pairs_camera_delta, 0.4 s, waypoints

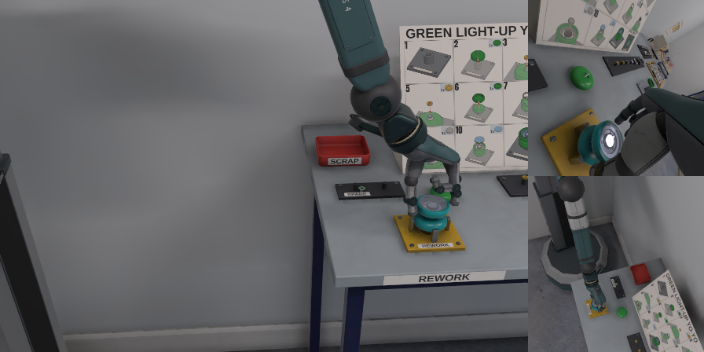R 291 46 967, 9 93 35, 95 -19 26, 44, tips 15 6 125, 15 87 126, 7 43 73. Camera 627, -2 -85 -53

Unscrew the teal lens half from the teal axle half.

position x=+0 y=+1 z=-1 rotation rx=+24.4 ry=+26.0 rz=+17.6 grip=-1 thumb thumb_x=+0 thumb_y=+0 thumb_z=+0 index index_x=+0 index_y=+0 index_z=+0 middle middle_x=+0 middle_y=+0 middle_z=+1
